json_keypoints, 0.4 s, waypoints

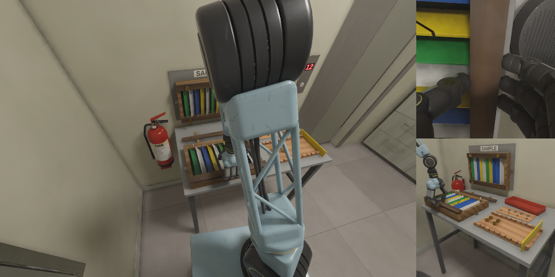R 478 11 78, 0 0 -100, -99 -10 0, 33, tips 0 -30 175, 30 27 178, 0 26 178, -30 26 178. Base. Camera 21 192 796, 71 -10 -70, -15 -99 0
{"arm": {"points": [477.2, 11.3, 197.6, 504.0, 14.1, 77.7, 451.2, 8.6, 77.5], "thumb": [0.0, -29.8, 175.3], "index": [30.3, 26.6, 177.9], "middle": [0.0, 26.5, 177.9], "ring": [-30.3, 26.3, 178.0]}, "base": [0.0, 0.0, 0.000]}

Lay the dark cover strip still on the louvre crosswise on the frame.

{"arm": {"points": [483.2, 19.2, 219.6, 502.6, 23.0, 99.7, 464.8, 15.3, 99.6], "thumb": [0.0, -12.2, 169.3], "index": [30.3, 18.1, 175.4], "middle": [0.0, 17.5, 175.0], "ring": [-30.3, 16.9, 175.2]}}
